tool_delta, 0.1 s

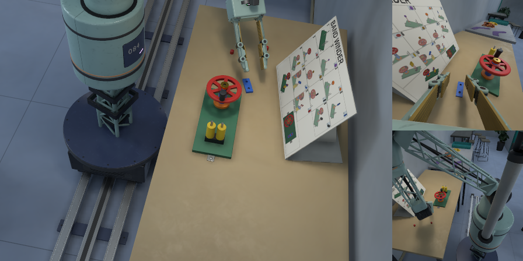R 291 1238 1213, 20 59 -78, -97 1 -24, 52. Base. Camera 1331, 5 80 59, 100 -7 0

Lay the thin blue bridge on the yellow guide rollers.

R472514500494495504500 B500500500
